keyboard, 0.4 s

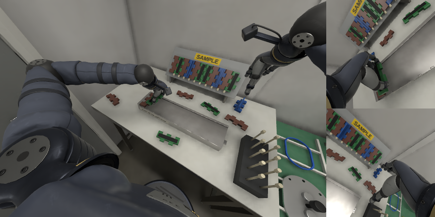R 319 251 340, 0 100 0, 48 0 88, 96, tips 15 -12 123, 21 106 124, 4 106 125, -13 107 122, -28 104 102. L -25 423 430, -15 99 4, -59 -6 -81, 40, tips 15 -10 124, 15 -84 125, 6 -46 63, -10 -43 56, -22 -42 51. Base. Head 29 50. Camera 523, 0 76 65, 100 0 0

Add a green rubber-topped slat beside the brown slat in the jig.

L> d5 f23 s3 q2 x15
